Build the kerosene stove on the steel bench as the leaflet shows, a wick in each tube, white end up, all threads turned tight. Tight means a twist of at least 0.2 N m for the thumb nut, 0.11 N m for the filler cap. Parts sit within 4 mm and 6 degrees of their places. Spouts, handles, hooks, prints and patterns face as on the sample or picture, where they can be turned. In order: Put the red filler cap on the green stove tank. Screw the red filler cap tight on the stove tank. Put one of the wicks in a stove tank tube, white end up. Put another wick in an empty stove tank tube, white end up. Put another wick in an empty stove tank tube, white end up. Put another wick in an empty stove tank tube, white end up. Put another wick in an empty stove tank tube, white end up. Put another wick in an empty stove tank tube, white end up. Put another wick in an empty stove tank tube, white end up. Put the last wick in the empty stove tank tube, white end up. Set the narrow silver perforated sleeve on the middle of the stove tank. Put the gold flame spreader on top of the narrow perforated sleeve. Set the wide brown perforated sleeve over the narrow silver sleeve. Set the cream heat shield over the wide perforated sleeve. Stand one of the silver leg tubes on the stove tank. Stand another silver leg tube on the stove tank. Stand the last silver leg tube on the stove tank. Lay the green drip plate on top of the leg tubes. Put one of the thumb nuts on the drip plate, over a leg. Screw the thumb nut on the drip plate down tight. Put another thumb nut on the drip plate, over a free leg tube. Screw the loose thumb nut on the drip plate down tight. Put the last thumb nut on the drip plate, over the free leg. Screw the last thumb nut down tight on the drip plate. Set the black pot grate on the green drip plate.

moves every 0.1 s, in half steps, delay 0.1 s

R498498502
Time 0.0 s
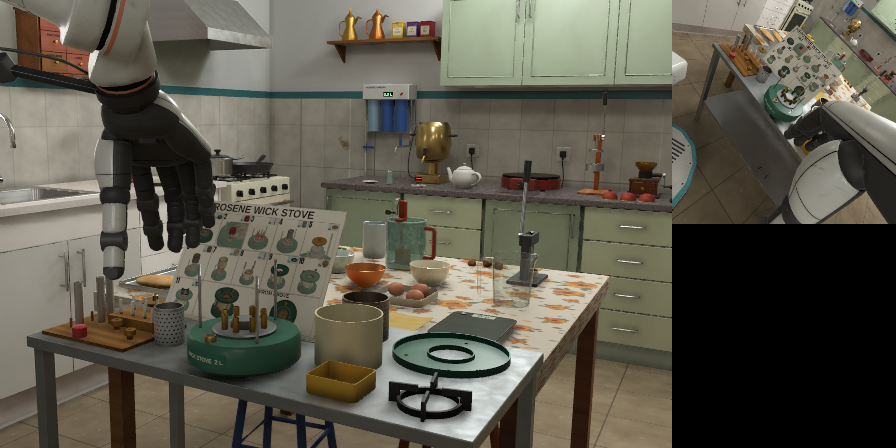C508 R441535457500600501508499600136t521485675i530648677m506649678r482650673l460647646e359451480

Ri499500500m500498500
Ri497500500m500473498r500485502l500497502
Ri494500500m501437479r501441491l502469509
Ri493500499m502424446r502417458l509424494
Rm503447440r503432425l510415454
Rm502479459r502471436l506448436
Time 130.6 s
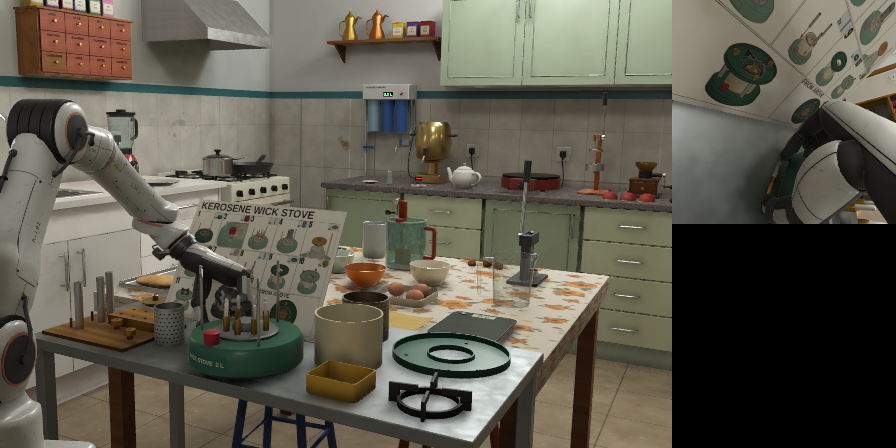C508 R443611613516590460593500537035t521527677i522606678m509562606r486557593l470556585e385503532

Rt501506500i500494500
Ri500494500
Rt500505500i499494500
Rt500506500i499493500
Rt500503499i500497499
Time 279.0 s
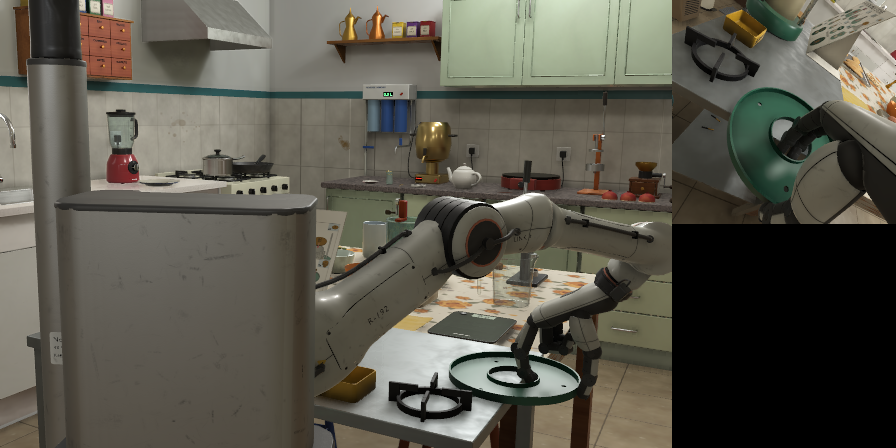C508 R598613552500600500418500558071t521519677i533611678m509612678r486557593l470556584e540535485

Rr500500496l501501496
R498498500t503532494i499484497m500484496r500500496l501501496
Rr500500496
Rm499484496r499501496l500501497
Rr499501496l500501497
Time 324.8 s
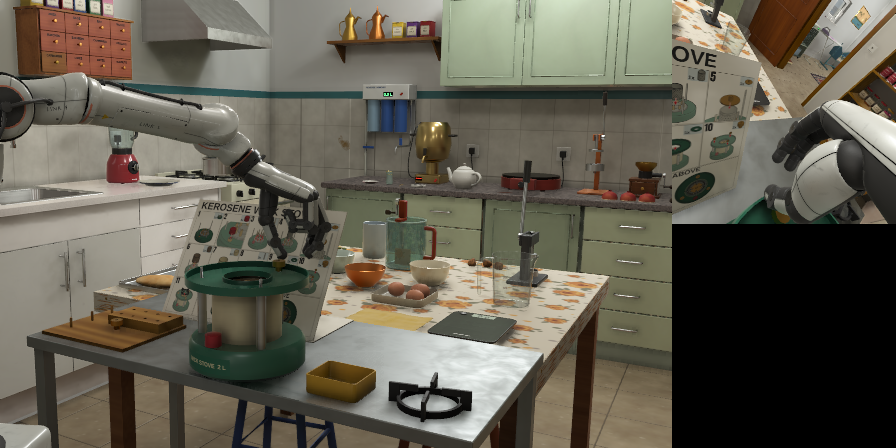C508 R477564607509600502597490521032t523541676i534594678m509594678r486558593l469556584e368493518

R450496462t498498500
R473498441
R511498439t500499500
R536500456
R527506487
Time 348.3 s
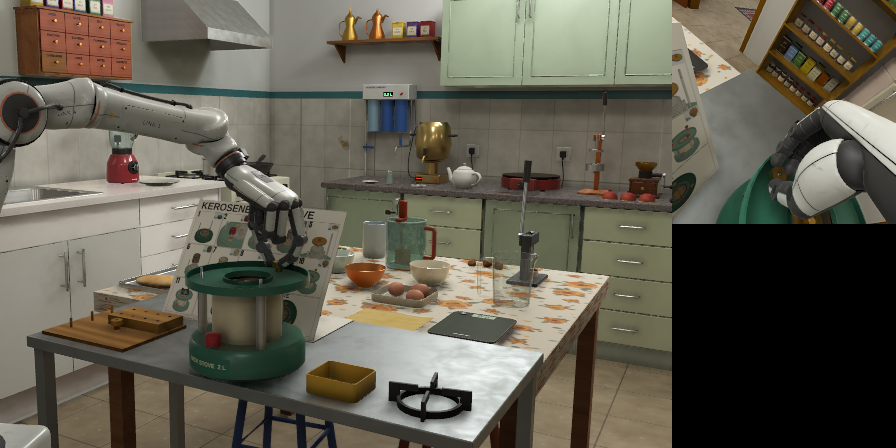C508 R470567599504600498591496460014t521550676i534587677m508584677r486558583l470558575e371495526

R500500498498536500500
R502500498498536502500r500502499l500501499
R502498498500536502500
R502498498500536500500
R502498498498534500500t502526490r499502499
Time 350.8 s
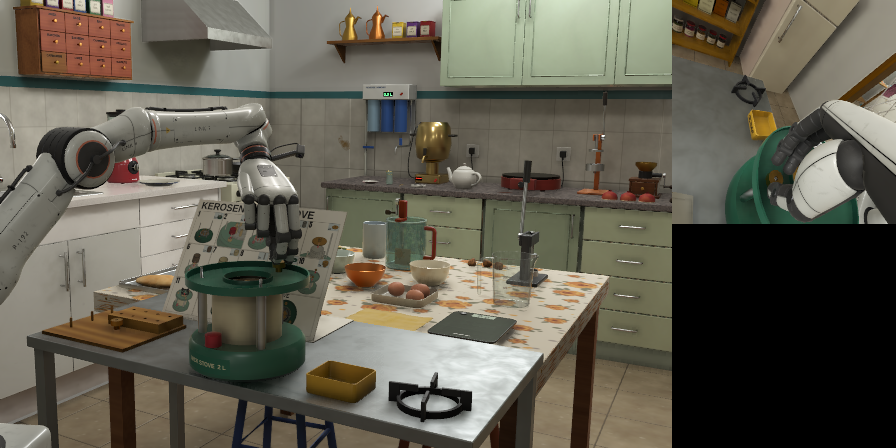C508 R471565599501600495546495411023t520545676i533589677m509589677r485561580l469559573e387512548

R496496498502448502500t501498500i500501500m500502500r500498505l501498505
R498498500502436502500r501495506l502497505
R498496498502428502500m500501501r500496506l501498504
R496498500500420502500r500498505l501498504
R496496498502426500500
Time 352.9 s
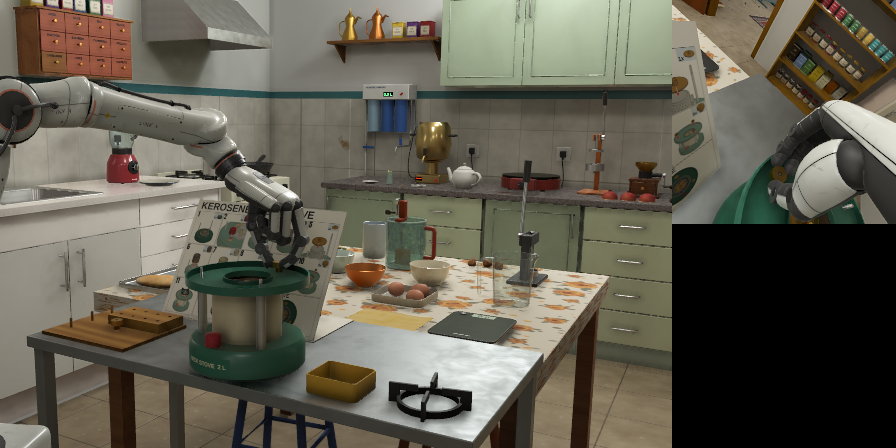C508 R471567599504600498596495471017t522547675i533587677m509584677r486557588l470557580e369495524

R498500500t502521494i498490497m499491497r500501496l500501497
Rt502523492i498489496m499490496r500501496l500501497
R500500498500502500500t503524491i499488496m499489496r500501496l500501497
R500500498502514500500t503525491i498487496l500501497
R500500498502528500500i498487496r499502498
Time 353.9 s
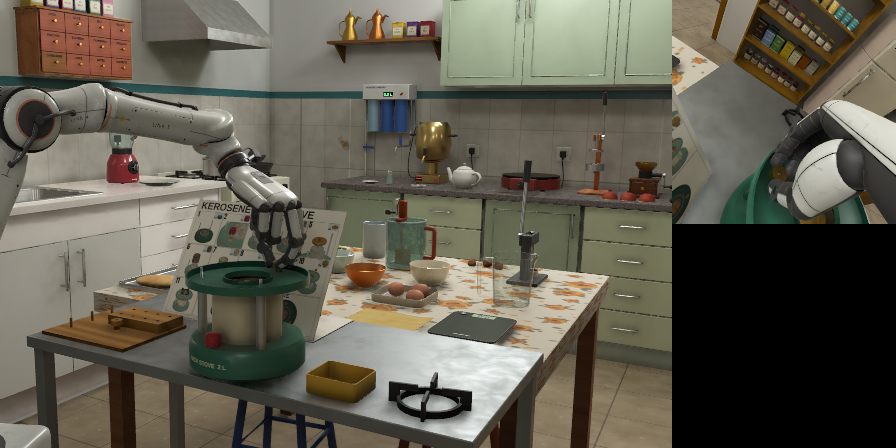C508 R470568599504600497583495444013t521549675i533586677m508582676r486560580l469560572e375499532

R502500498500536500500
R502498498498534500500
R502498498498534500500
R502500498500536500500
R502498496500536500500
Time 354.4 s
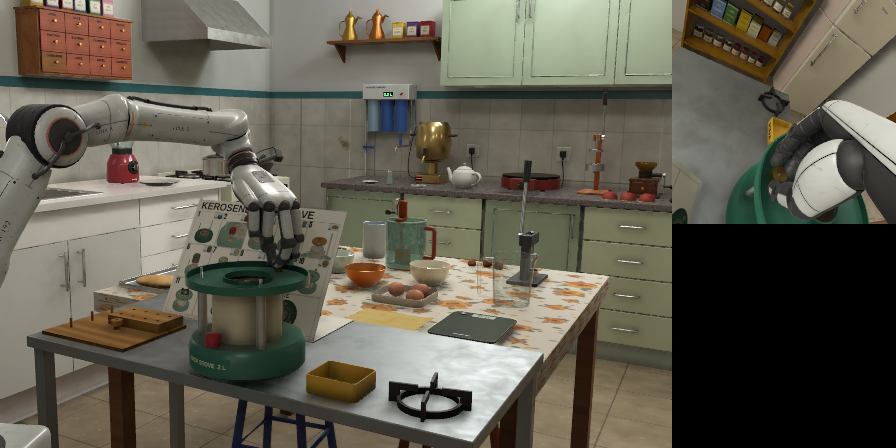C508 R471568599503600496560495420013t521549675i533585677m508582676r486560580l469560572e382505542

R502498496500536502500
R502498496500536502500
R502498496498534500500
R502498496498532500500
R502498496500520500500
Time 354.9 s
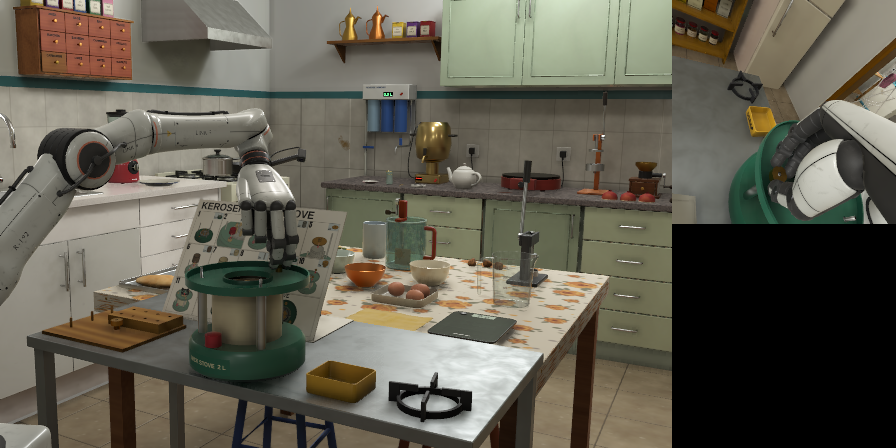C508 R471568599502600496531495405013t521549676i533585677m508582676r486560580l469560572e390516551

hold
R500498496500502500500
hold
hold
Rt503520493i498491497m500493497r500501499
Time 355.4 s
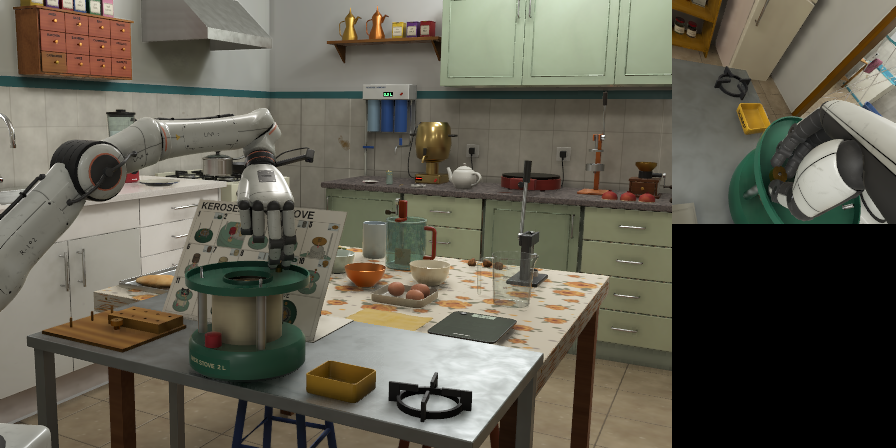C508 R471568599501600496522495403013t520549675i533585677m508582677r486560580l469560572e393519553

R500494494t501507498i499497499m500498499r500501500
R500488496t500499500i500501500m500501500r500499500
R500480496500498500500t500499500i500501500r500499500
R500480494500484500500t500499500i500502500m500502500
R498490496500470502500t500499500i500503500m500502500
R498498500500462502500t500498500i500502500m500503500
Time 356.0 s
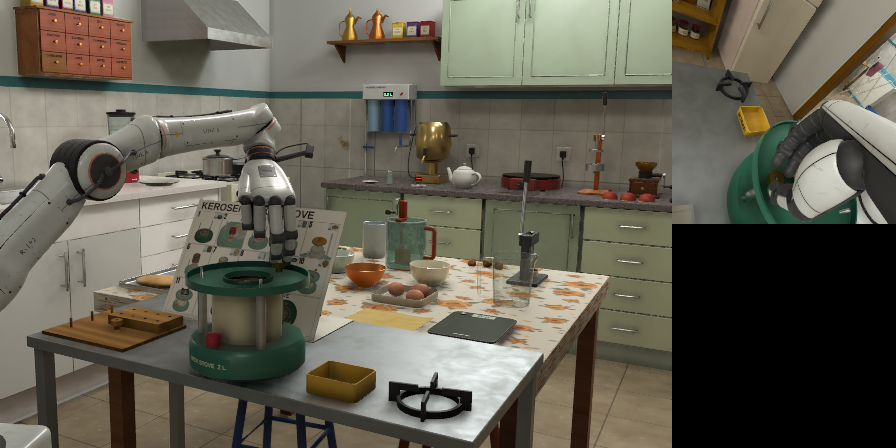C508 R471565599501600495527495404017t520547676i533587677m508584677r486560580l469560572e392518552

R498500500500460500500i500499500
R496498500500456500500i500499500m500503500r500499502l500499502
R496498500500444502500
R496498500500432502500t500499500i500501500r500499502
R496498498502424502500t501498501i500502501m501502501r500500505l501498505
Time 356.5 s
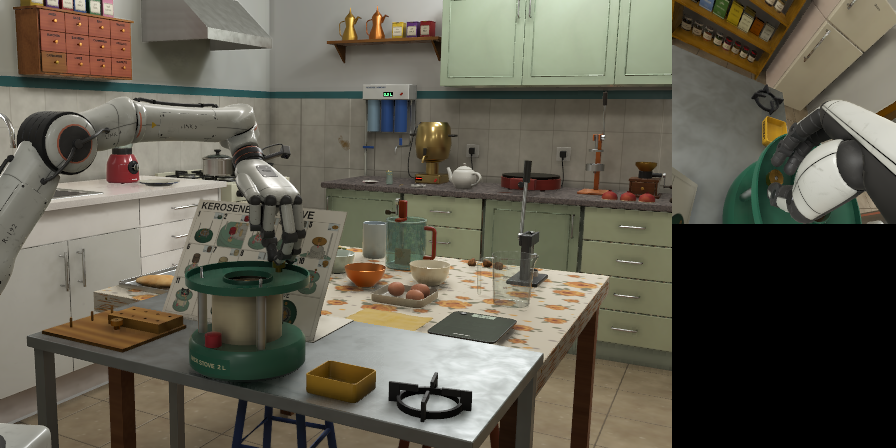C508 R471565599500600494569496427022t520545676i533588677m508588677r486559581l468559574e380503539

R496496498502416502500r500499505l501499505
R496496498502434500500l501498507
R496498500504470498500i500501500m500501500r500497505l501499506
Rl501498504
R498500498502500500500r500500503l501500502
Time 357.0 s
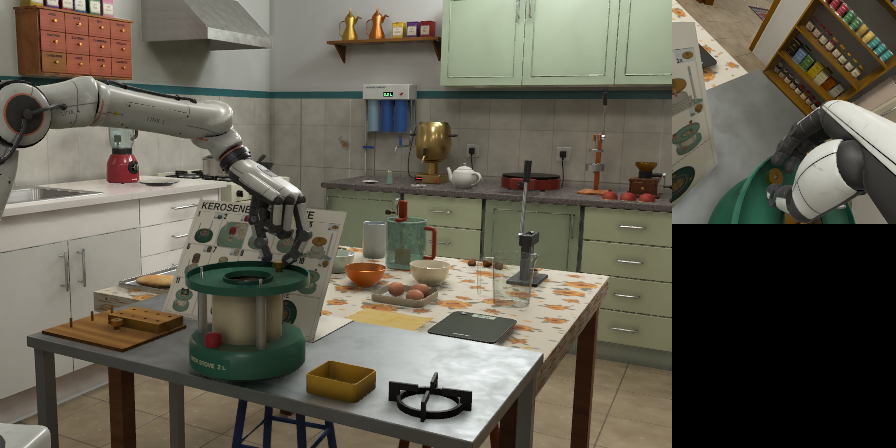C508 R471565599501600495595498470026t521543677i533590678m509590678r486557588l469556582e372496526

Rr500501502l501500501
Rt500501500i500499500r500501503
R498500498502500496500t500503500
R496504496506500494500t501506498i500497499m500498499r500501500l500500499
R494506496506500494500t500502500i500499500m500499500r500501501l500500501
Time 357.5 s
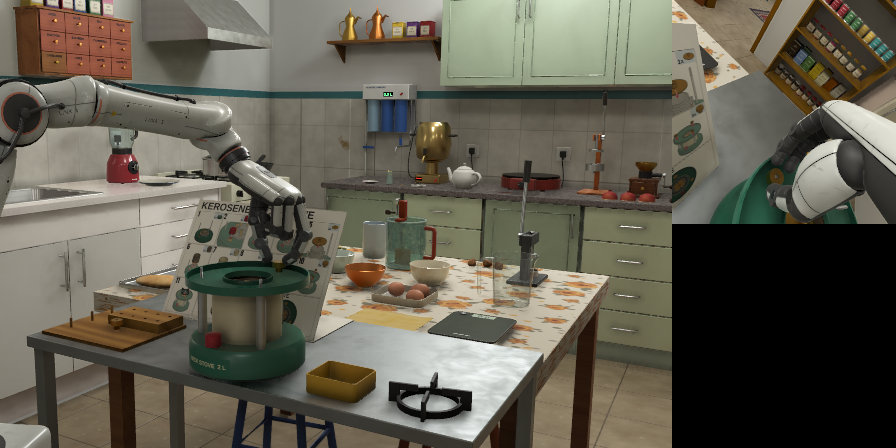C508 R471565599503600496595496470024t521545677i533590678m509590677r486557593l470556584e370495525

R496510498t500504499i500498500m500498500r500501499l500500499
R498508500t500504499i500498500r500501496l500501497
R500504498t500498500i501500500r500500501l500500501
Rt500496501i500501500m500500501
Rt500496501l500500502
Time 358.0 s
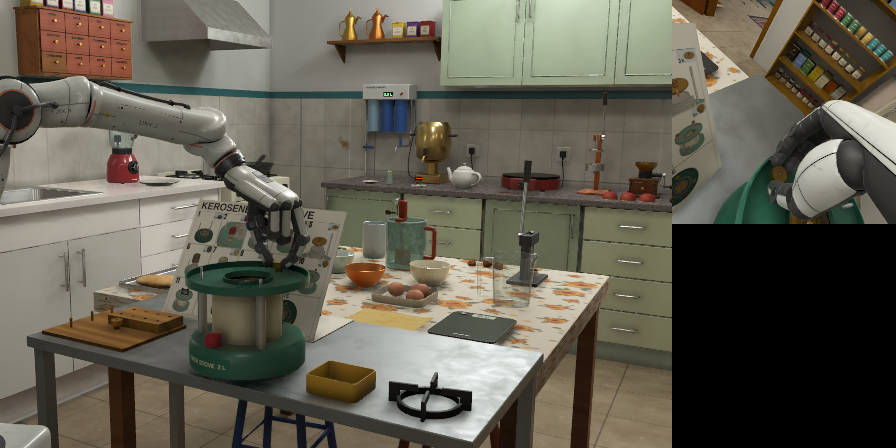C508 R470567599505600498595495470020t521547676i534588678m509588677r486558591l469556582e369495524

Rl501500500
Rt500505500i500496500m500494500
R498500500
Rt500505500i500495500m500494500
Rt501506498i499497499m500496498r500500499
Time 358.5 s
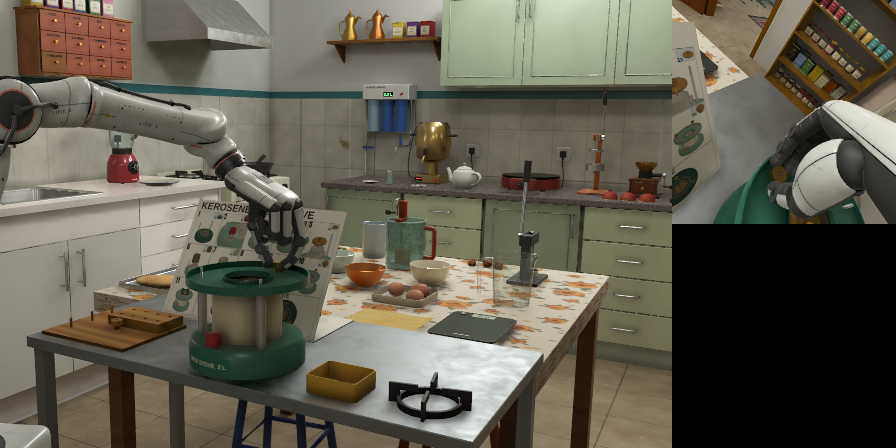C508 R471567599505600498595495470018t521546677i534586678m509585679r486557594l470556585e369495524

R498500500500508500500t502517494i498492497m500492495r499500496l500500497
R498500500500522500500t503528490i498488495m499487493
R498500500500532500500t503529489i498486495m499486493r500500496l501501496
R500498500500536500500t503528490r500500496l501501496
R500498498500536502500r500501496
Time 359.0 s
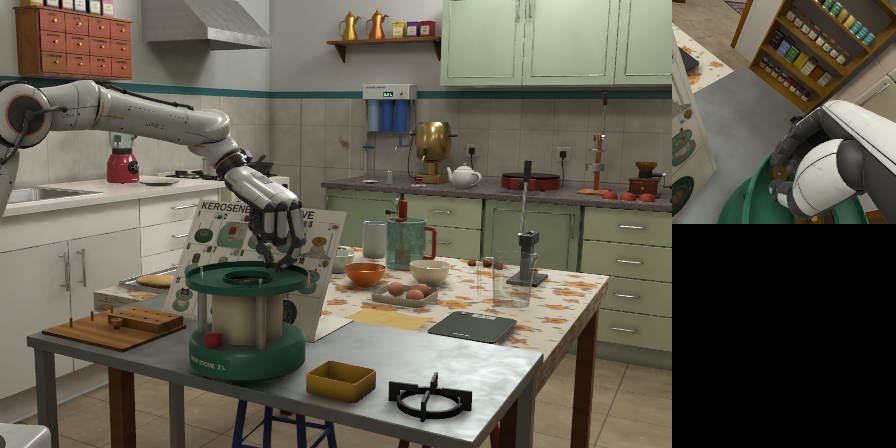C508 R470568599505600498589495454013t520550676i534585678m508583677r486557589l470556580e372496528

R500498498500534502500t505527490r500501496l500501497
R500498498500534500500i497486495r500501496l500501497
R500498498500534500500
R500498498498534502500r500501496l500501497
R502498498498534502500
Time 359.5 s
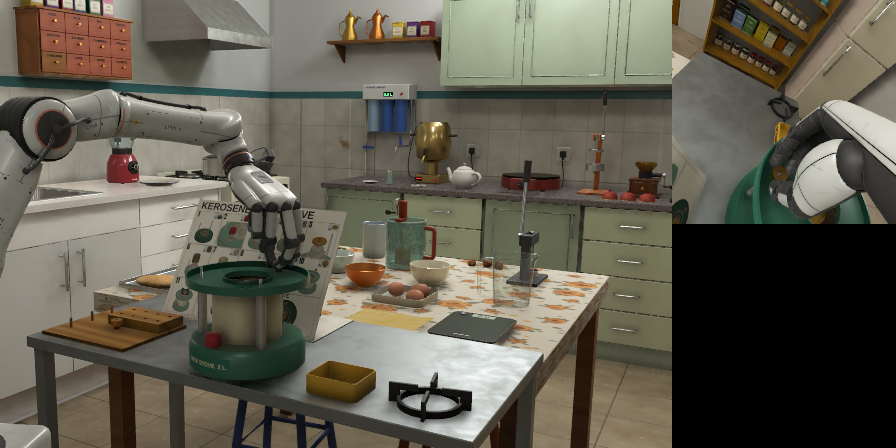C508 R470568599503600497567495426013t520549676i534585677m508583677r486558583l469558575e380503539

R502498496500534500500t506527490m500487495r499501497l500501497
R500498496500534500500
R500496496500534500500r499502499
R502498496500534502500
R502498496498536502500
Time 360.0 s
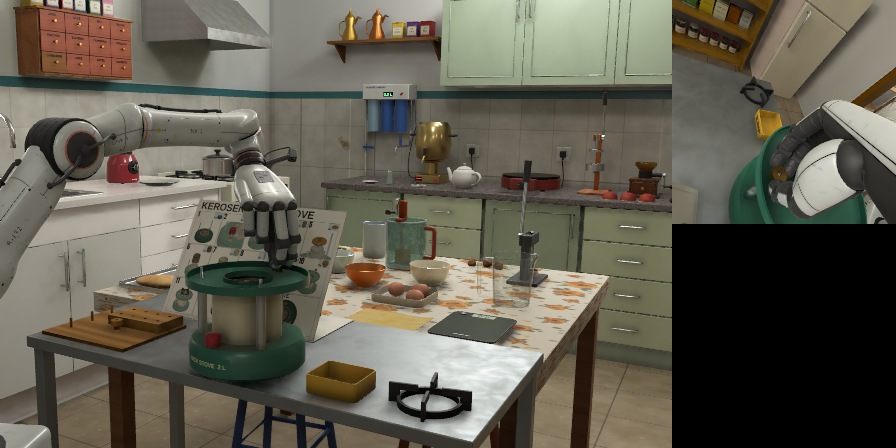C508 R470568599502600496540496408013t521549676i534584677m509583678r485560580l469559572e387512548

R500496496498536500500
R500498496500526500500
hold
hold
hold
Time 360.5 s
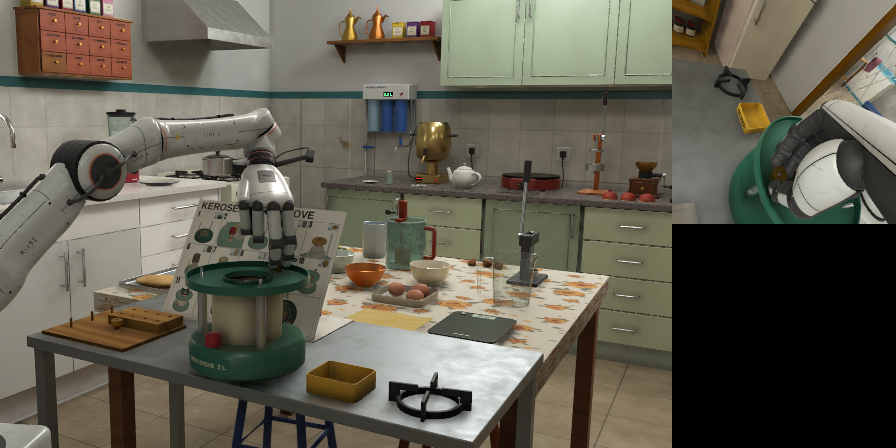C508 R471568599501600496522496403013t520549676i534584677m509583678r485560580l469559572e393519553

R500496496t505520494i498491497m499491496
R500494496t501506498i499497499m500497499
R500486496t500499500i500501500m500501500
R498478496500498500500t500499500i500502500
R498480494500486500500t500499500i500502500m500502500
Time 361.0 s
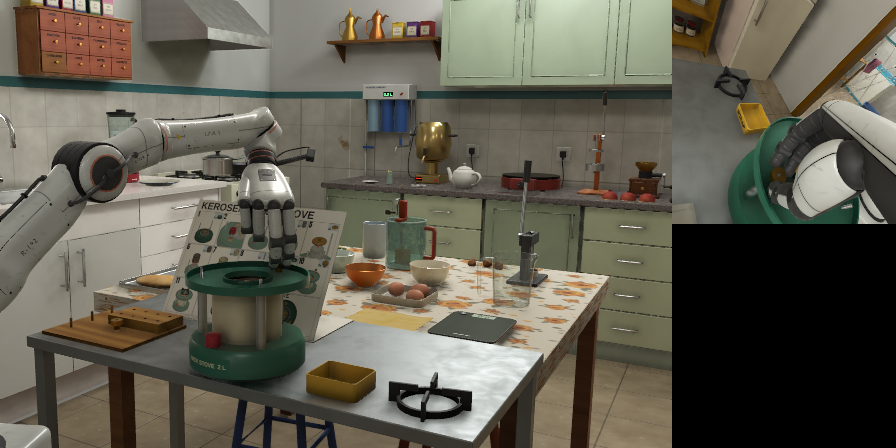C508 R471566599501600496523496403017t520547676i534585677m509584678r485560580l469559572e393520553

R498492496498472502500t500498500i500503500m500502500
R498500500500466502500t501496500i500504500m500506500r500498505l500499502
R498500500500464500500t501496500l501497508
R498498500500464500500r501496506l501498505
R496496500502456500500r500499508l502497505
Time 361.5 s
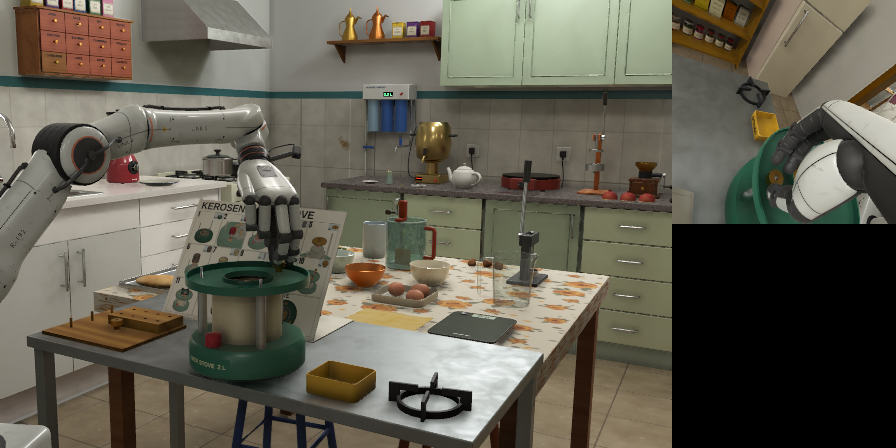C508 R471565599500600495550495414026t521543676i534590677m509590678r486557585l469557578e386510547

R496498498502440502500i499500500l501498504
R496496498500430502500r500501505
R498496498500422502500r500500503l500500502
R498498500502420502500l500500502
R496498498504444500500l500501502
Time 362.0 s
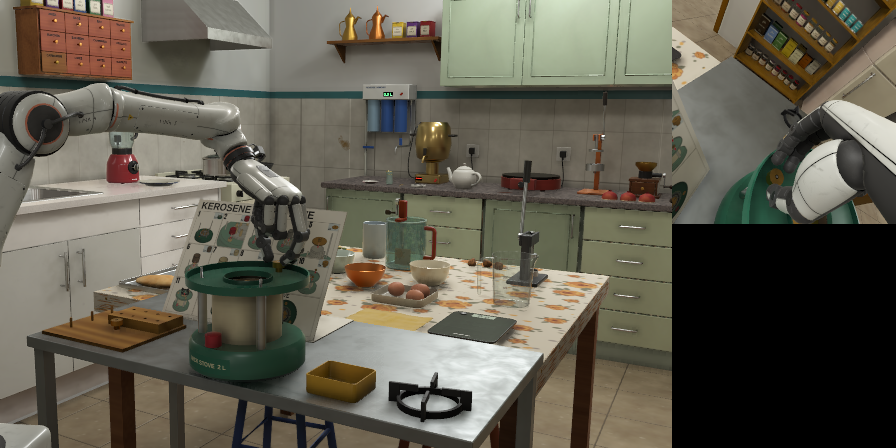C508 R471565599500600494592498462026t521542676i533590677m509590678r486557593l470555583e374497529

R496498498504476498500
hold
hold
R498502496504502496500t501501501m500498500
R496506494506500494500t501501500i500501500m500499500
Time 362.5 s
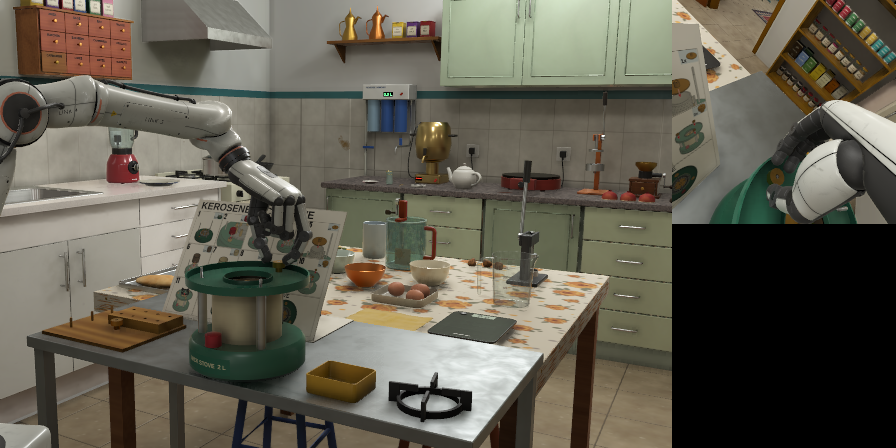C508 R471565599502600496596497471026t521543676i533590677m509590678r486557594l469555584e371495525

R496510496506500494500t501507499i500498500m500496499r500500498l501500499
R498510498t500501500i500501501m500499500r500500501l501500500
R498506498500500500500t500505499i500499500m500498499r500500499l501500499
R498502498r500500496l501500496
hold
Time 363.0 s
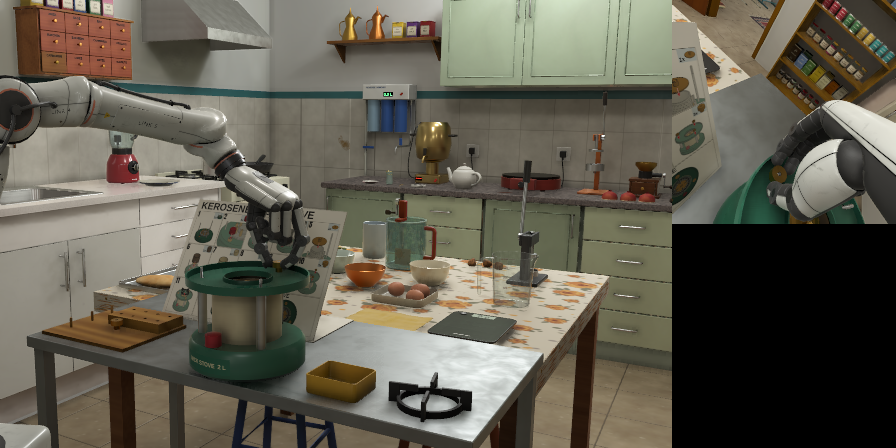C508 R470567599504600499596496471020t522547676i533589678m509587677r486557592l470556582e369494523

Rt500501500m500499500r500500496l500500496
Rt500502500r500501497l500501498
R500500498t500507498i500497499m500496499r500501497l500501498
R500502498t501511497i499495499m500495498r500501496l501501497
Rr500501496l501501497
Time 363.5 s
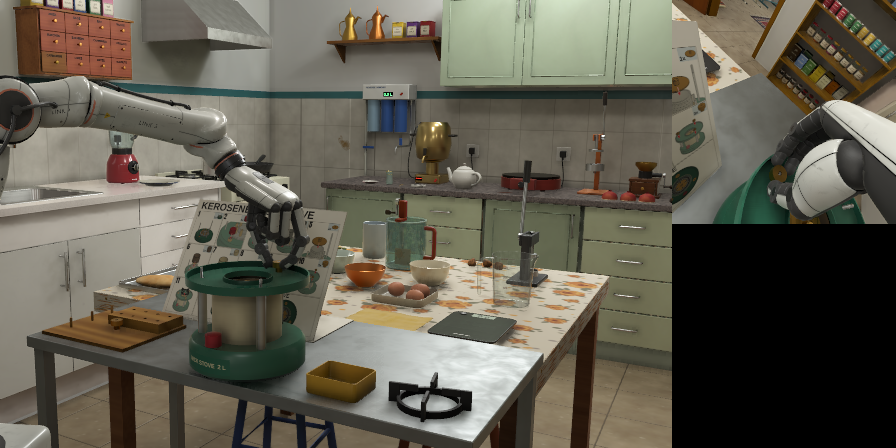C508 R470568599504600498596496471018t522548676i533588677m509586677r486557586l470557578e369494523

R500500498500502500500t501513496i499496499m500494498r500501496l500501497
R500500500500514500500t501516495i499494498m500493497r499501497l500501497
R500500500500528500500t502519494i499493498m499492497r499501497l500501498
R500500500500534500500t502522492i499492497m499490496r499502498l500501498
R500500500500536500500t503524492i499491497m499490496l500501499
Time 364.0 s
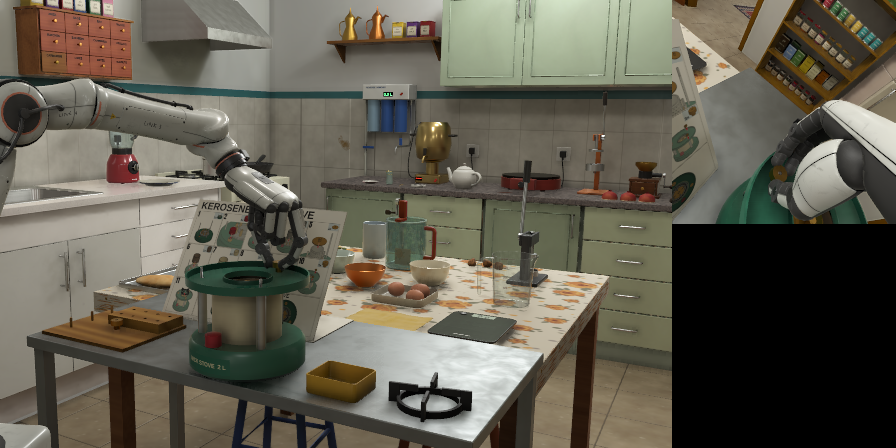C508 R470568599504600498591496459015t521549675i533587677m508585676r486559581l469558573e371496526

R502500498500536500500t504525491i498490497m500490496r500502499
R502500498500536500500t505525491i498489497m500489496r500502499
R502500498498536500500t507525491
R502500496498536502500
R502500496500534502500
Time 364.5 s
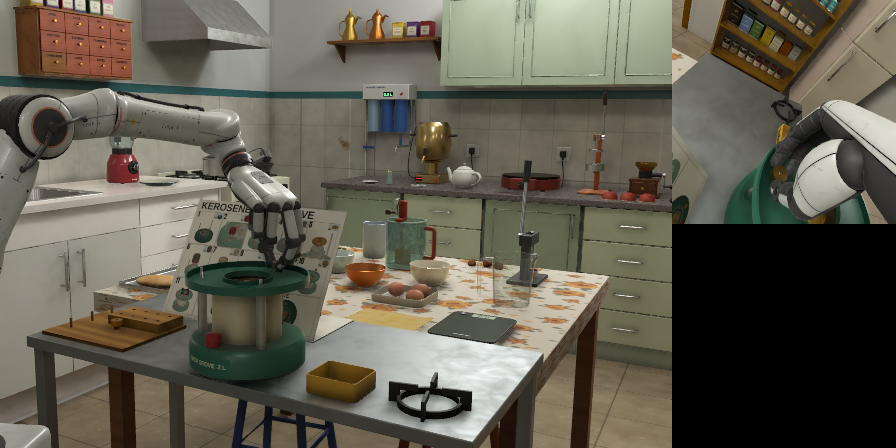C508 R470568599503600497570495429014t519550675i534585677m509584677r486561580l469559572e379502538

R502500496500536500500
R502500496500536500500
R502500496498536502500
R502498496498536502500t509526490
R502498494500536500500
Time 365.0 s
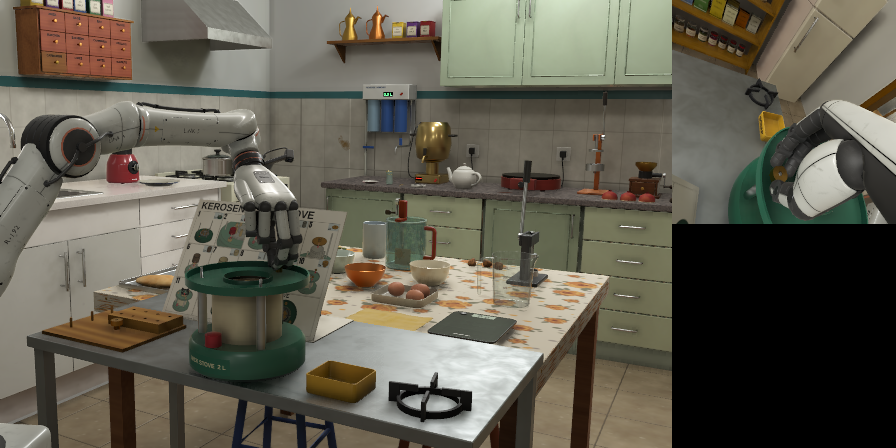C508 R471568599502600496547495412013t518550675i534585677m509584677r486561580l469559572e385509545

R500498494500536500500
R500498494500534500500
R502500496500522500500
hold
Rt510526491m499489495
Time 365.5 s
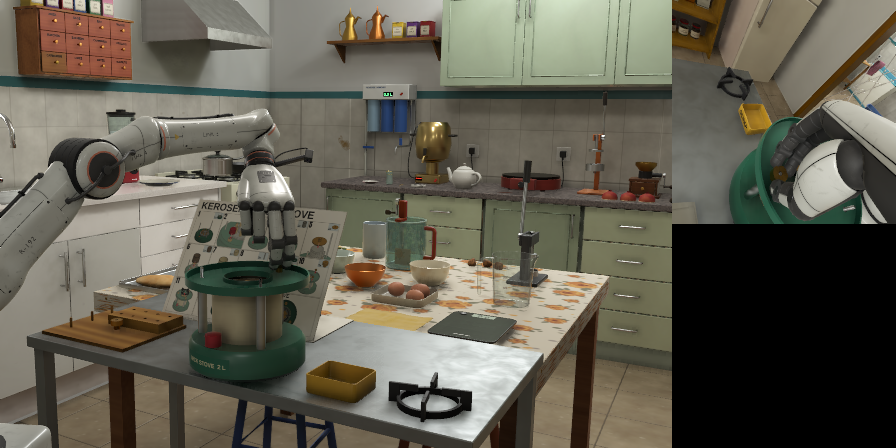C508 R471568600501600496524495403013t519550675i534585677m509584677r486561580l469559572e392519553

R500498494500502500500
hold
Rt508520493i498493497m500492496
R498498494500502500500t503507498i499498499m500497499
R498496494t500499500i500501500m500501500
R498488496t500499500i500502500m500502500
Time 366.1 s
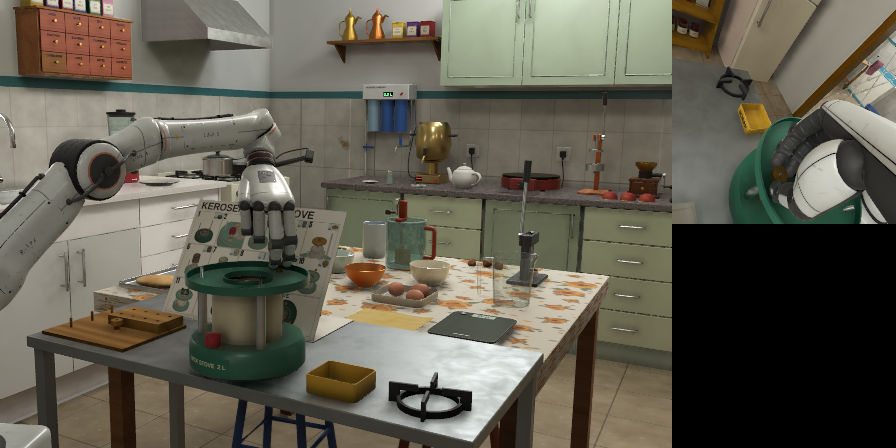C508 R471568599501600495524495403015t518548675i534585677m508584677r486561580l469559572e392519553

R498480496500498500500t501499500i500502500m500502500
R498484496500484500500t501499499i500502500m500503500
R498492496500470502500
R498498498500462502500t500499500i500499500
R498498500500460500500t500498500i500500501m500501500r500499502l500499502
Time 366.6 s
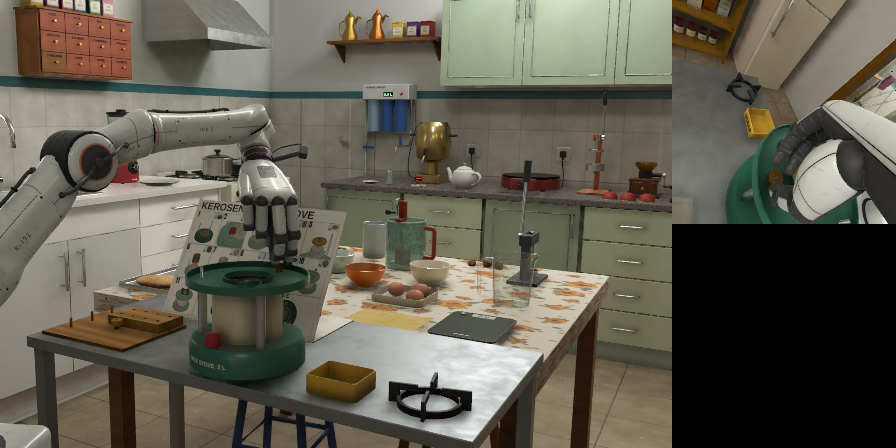C508 R471565599500600495538495407021t519546675i534588677m508588677r486561580l469559572e390515550

R496498502500454500500m500501500
R496498500500444502500t501499500r500499502
R496496498502434502500t501499501i500501500m500501501r500498506l500500503
R498496498502424502500t502499501m501502501r500498506l501498507
R496496498502418502500t502499501i500502500r500500505
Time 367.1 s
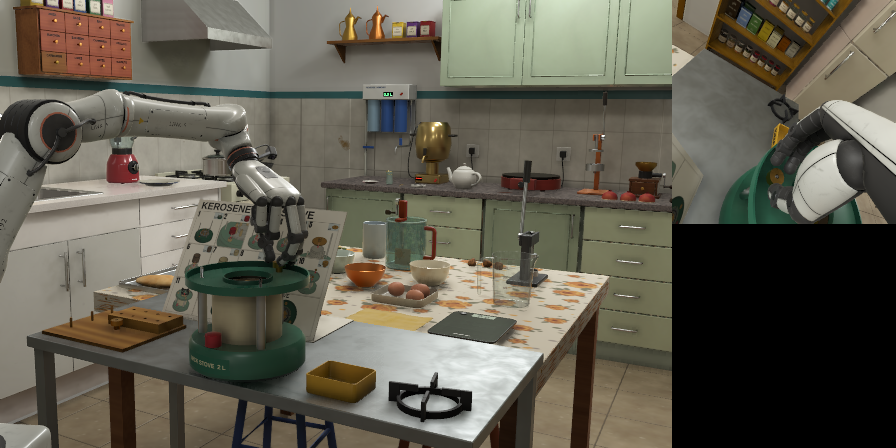C508 R471565599500600494583497445024t520543676i534589678m508589678r486558586l469558578e377500534

R496498500502436500500r500501504l501500504
R496496500504468498500r500500503l501500502
Rt500499500r500500503l500500502
Rr500499502
R498498498500500500500r500499502l500499502
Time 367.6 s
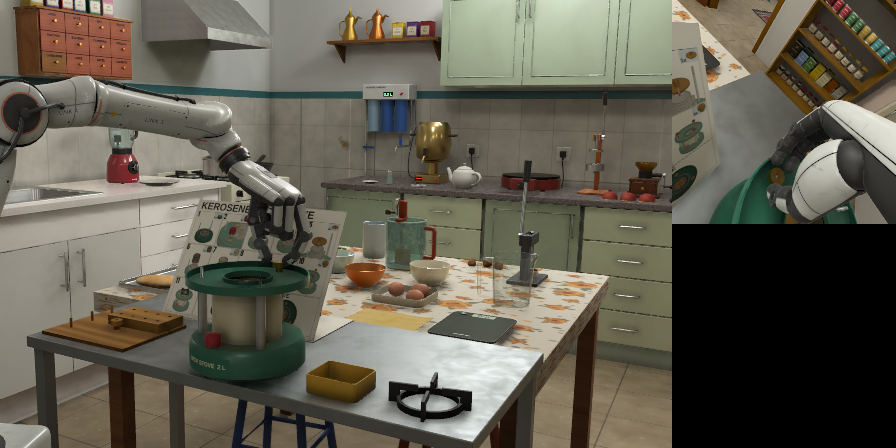C508 R471565599501600496596498471027t521542676i534590678m509590678r486559592l469557583e371496526

Rl501499501
Rr500499502l501499501
R500500498502500498500i499500500
R498502494506500494500t501505499i499498499m500498499r500500499l501500499
R496506492506500494500t500501500i500498500m500498500r499500500l501500500
R496508494t501502500i500499500m500499500
R498508498t501508498i499497499m500496499r500500497l500501498
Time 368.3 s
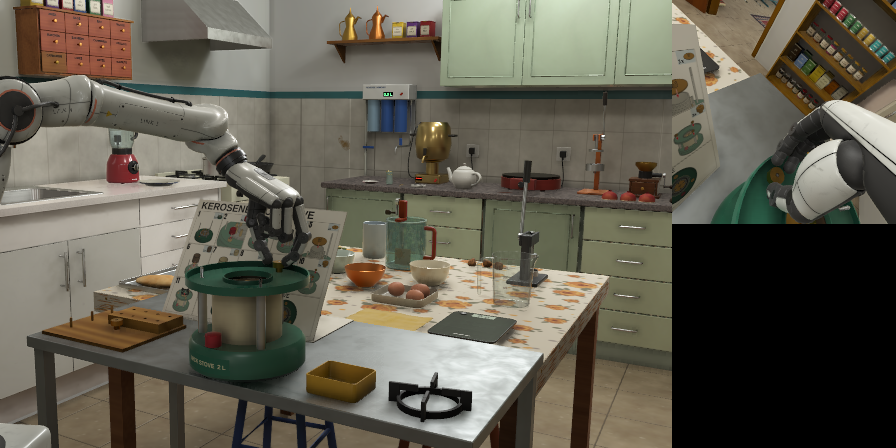C508 R471566598504600498596496471023t521544676i534589678m509589677r486557593l470555584e369494523

Rt501515496i499493498m499493497r500500496l501500496
Rt501512497i499494499m500494498r500500496l501501496
Rt500505499i500496499m500499500r500500496l501501496
Rt500503500i500497500m500501501r500501496l501501497
R500500498t501507498i499495499m500499500r500501496l500501497
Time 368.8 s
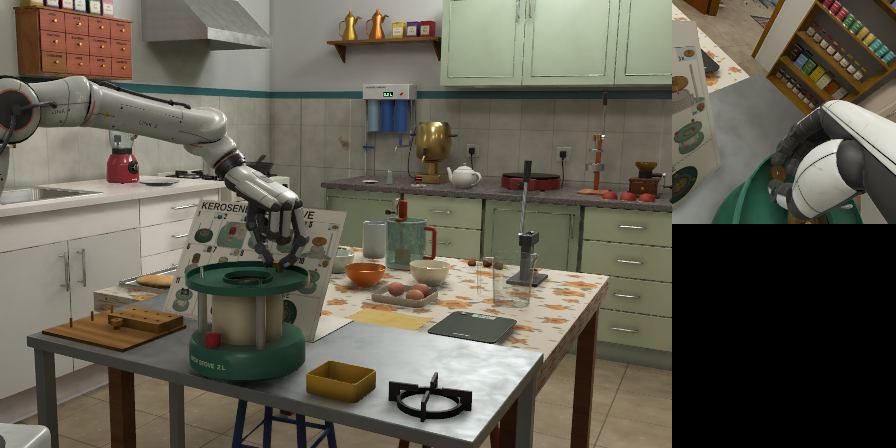C508 R470567598504600498596496471017t522548675i534588677m509585676r486557588l470557579e369494523

R500502498t501515495i498492497m500496498r500501496l500501497
Rt502519493i498490496m500494497r500501496l500501497
R500502498t502521493i498489496m500493497r500501496l500501497
R500502498500508500500t502523492i498487496m499492497l500501497
R500500500500522500500r499502498
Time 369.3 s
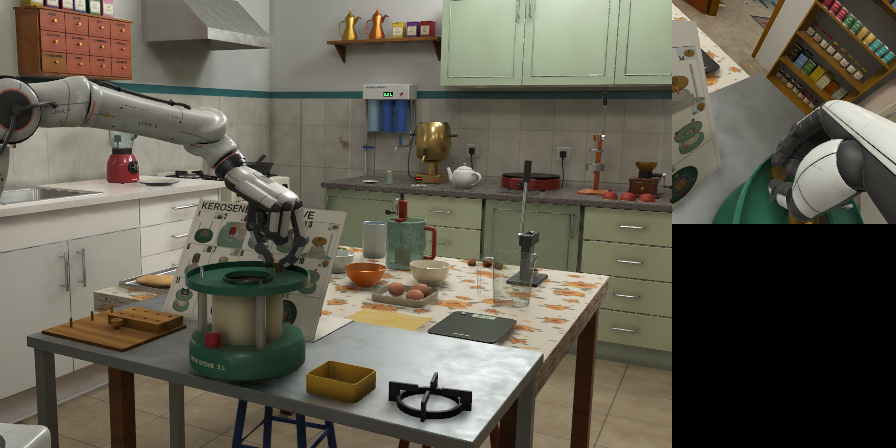C508 R470567598504600498596496471015t522549675i533587677m509584676r486558582l469558574e369494523

R500500500500530500500t502524492i498486496m500492497
R500502498500534500500t503524492m500492497r499502499
R500500498500536500500
R500500498500536500500
R500502496500536502500t507524492m500491496r500501499
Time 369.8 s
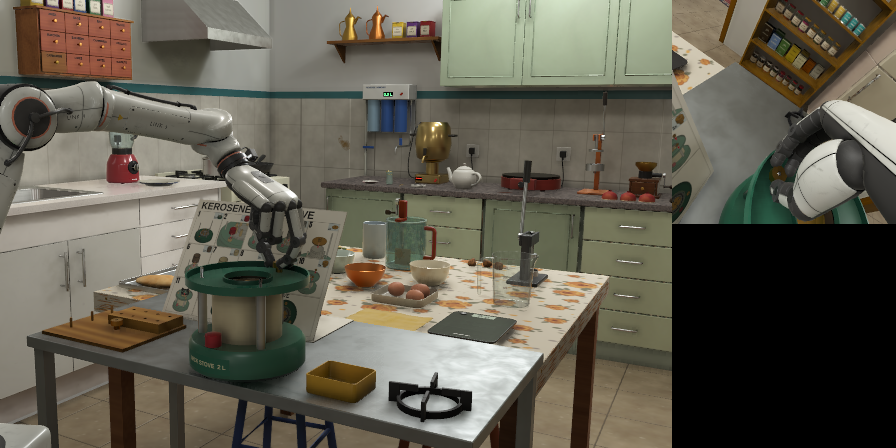C508 R471567599504600498583495445013t517550675i534585677m508584676r485561580l469559572e375499532

R500502496500536502500t509524492m500490496
R500500496498536502500
R500500496498536500500t511525491
R500500496500532500500
R500500494500522502500
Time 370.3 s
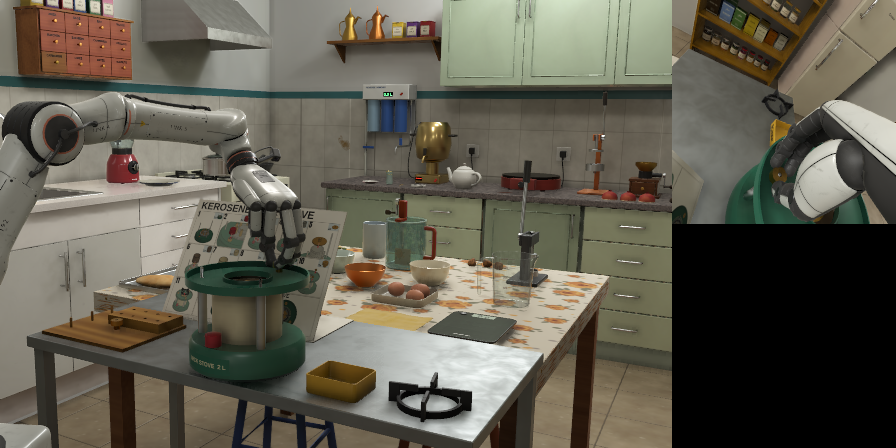C508 R471567599503600497564495423013t516550675i534584677m509584676r486561580l469559572e381504540

R500502494498516502500t513525491
R498500494498514500500
R498500496500514500500t515526491
R500500496500514500500
R502500496500518500500
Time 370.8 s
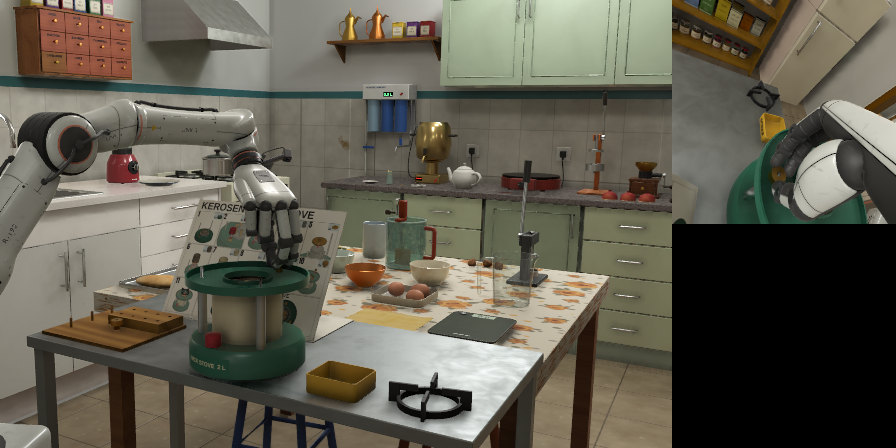C508 R470567599502600496551495414013t517550675i534585677m509583676r486561580l469559572e385509545

R502500498500528500500
R504500496500534500500t515525491i497486496m499493497
R506500496500536500500
R506500496500528500500
Rt517525491i497486494m500497498
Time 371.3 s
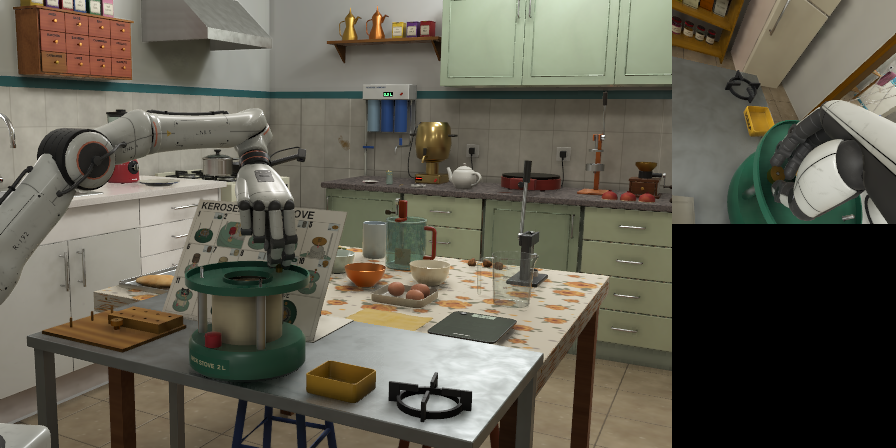C508 R470567599502600496527496404010t516551675i534585678m508579675r486561580l469559572e391517552

R502500496500506502500
hold
R500498498500500500500t518524491i496484494
hold
hold
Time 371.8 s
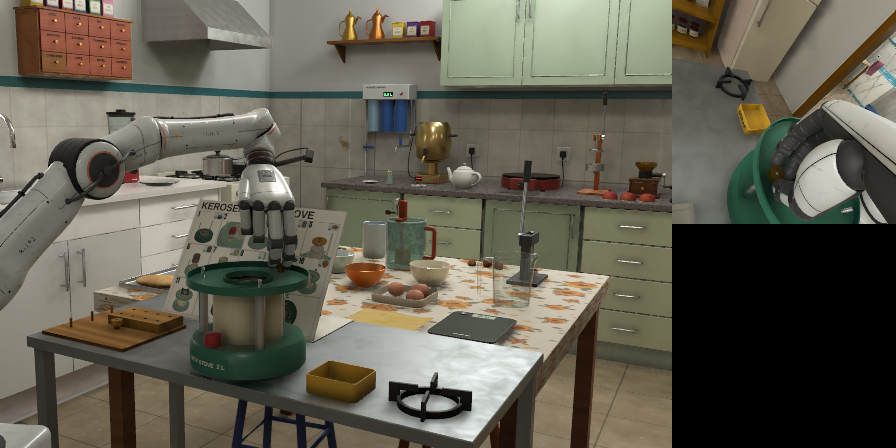C508 R471568599501600495525495403010t517552674i534587678m508579675r486561580l469559572e392518552

Rt518523491i496482494
hold
Rt513516494i497487495m500498499
Rt503505499i499496499m500499500
Rt499499500i500500499m500501500
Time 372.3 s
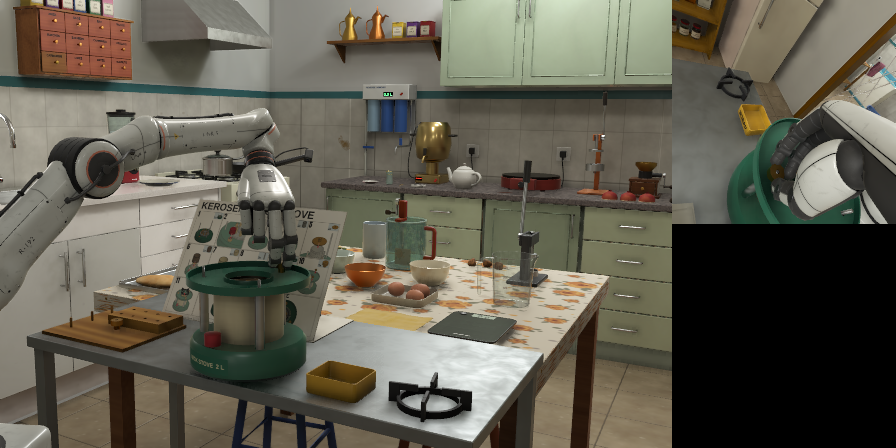C508 R471568599501600495525495403010t518552674i535588678m508579674r486561580l469559572e392518552

Rt500498500i500501500m500502500
R496492498m500502500
R490472498t501499500
R476460503500498500500
R443468515500494500500t500498500m500502500r500499501l500499501
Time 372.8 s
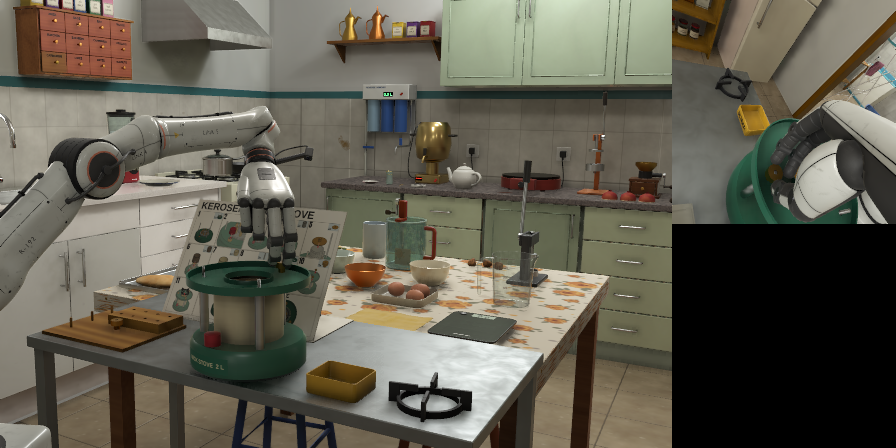C508 R470564599501600496524495403014t517550674i535590678m508582675r486561580l469559572e391518553

R411482526500490500500t502496501i499499500m500504502r500496504l501498505
R395492529500484500500t503496502m501505502r500497509l500498504
R393500529500480500500t503497502m501504502l501498508
R395502529500478500500t502498501m501503501r500500505
R397502529500478500500m500502501r500500503l501500504
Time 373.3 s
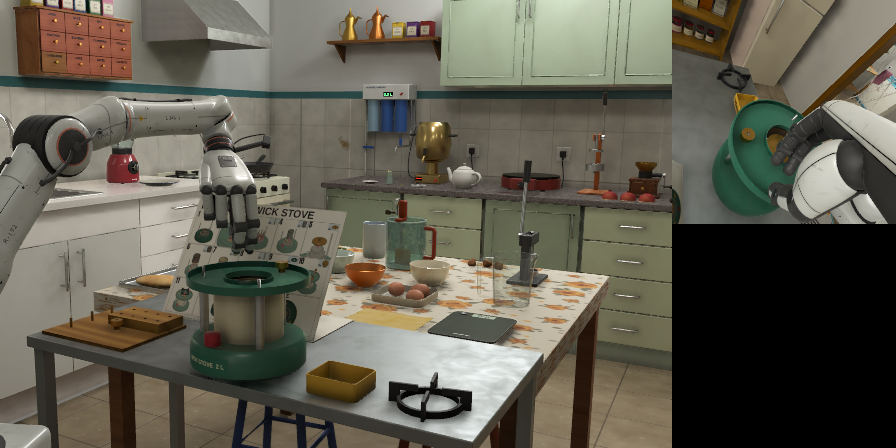C508 R445561607503600496537495407021t520545676i534589678m509587677r486558588l469556580e375506547

R397502529500478502500r500500503l501500503
R397504531500478502500r500500503
R395504531500478502500r500500503l500500502
R397504531500478502500l500500501
R397502529500478502500
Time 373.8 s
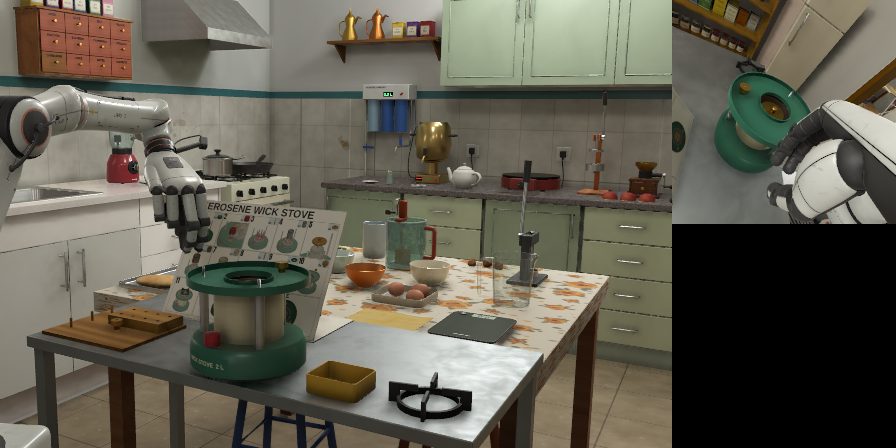C508 R417562615504600496556495417022t521545676i534589678m509588678r486557593l469556584e362500542

R397504529500478502500
R399508530500478502500
R401518530500478502500
R409536528500478502500
R423556523500480502500
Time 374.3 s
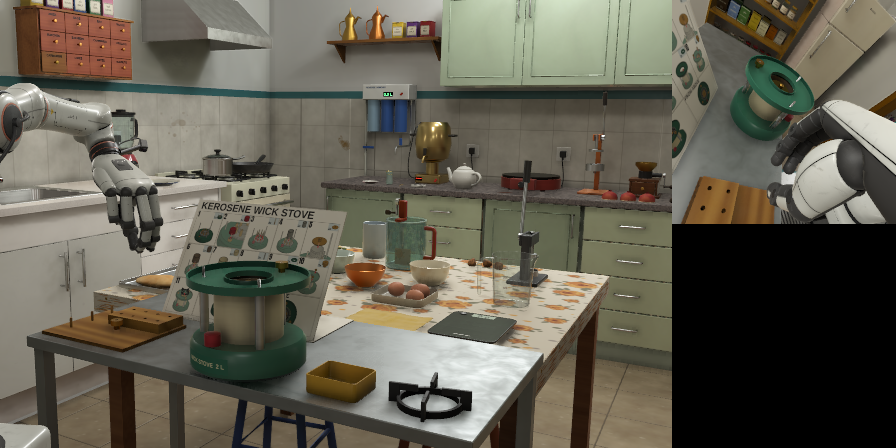C508 R392565623505600496571494430022t521545676i534589678m509589678r486557593l469556584e354499541

R443580517500488502500
R462596510502494502500
R484602505
R498596500
R504576498
